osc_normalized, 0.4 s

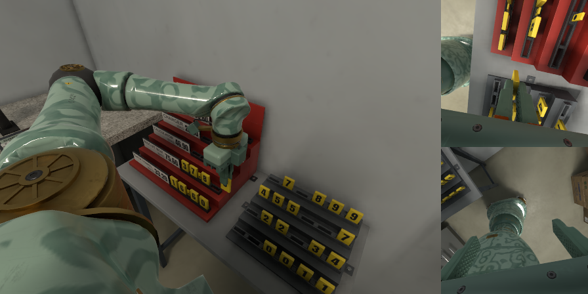R 313 -153 427, 0 0 -100, 0 -100 0, 110. L 347 385 144, 0 0 -100, 95 30 0, 7. Base. Head 56 38. Camera 119 72 552, 44 65 -62, 83 -56 0

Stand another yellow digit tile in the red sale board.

[0.000, 0.000, 0.000, 0.000, 0.000, 0.000, -1.00, -0.003, 0.283, -0.151, 0.000, 0.000, 0.000, 1.00, 0.000, 0.000, 0.000, 0.000, 0.000]
